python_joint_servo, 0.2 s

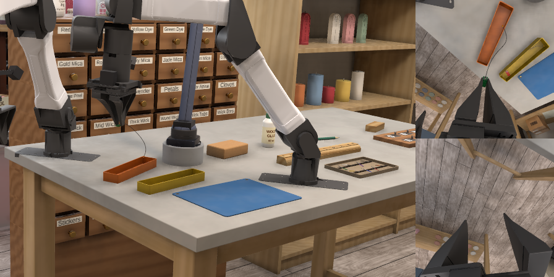R joints 0 28 72 83 90 2, 400 -296 115, -4 0 -100, 3 100 0, 75. L joints 62 38 50 89 90 60, 224 -85 136, 2 -5 -100, 4 100 -5, 9. Camera 1592 392 432, -95 -20 -22, -22 98 5
right.servo_j([0.005, 0.481, 1.256, 1.446, 1.566, 0.036])
right.gripper.move(0.075)
left.servo_j([1.076, 0.669, 0.864, 1.556, 1.565, 1.041])
left.gripper.move(0.009)

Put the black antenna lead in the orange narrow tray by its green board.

left.servo_j([1.087, 0.679, 0.870, 1.546, 1.565, 1.050])
left.gripper.move(0.005)
